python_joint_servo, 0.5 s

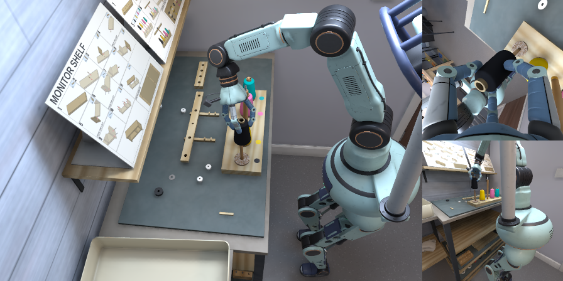R joints 18 15 99 26 83 67, 394 -21 1101, -22 49 -84, -13 -87 -47, 46, tips 0 -29 146, 27 16 146, -29 16 146. Torso joints 283. Base. Camera 374 771 2053, 10 -61 -79, -100 -6 -8
arm.servo_j([0.314, 0.269, 1.725, 0.451, 1.446, 1.173])
arm.gripper.move(0.046)
arm.move_thumb(0.000, -0.029, 0.146)
arm.move_index(0.027, 0.016, 0.146)
arm.move_middle(-0.029, 0.016, 0.146)
torso.move(0.283)
base.move(0.000, 0.000, 0.000)

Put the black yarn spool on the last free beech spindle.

arm.servo_j([0.307, 0.278, 1.743, 0.445, 1.397, 1.165])
arm.gripper.move(0.031)
arm.move_thumb(0.000, -0.018, 0.142)
arm.move_index(0.007, 0.009, 0.138)
arm.move_middle(-0.008, 0.006, 0.137)
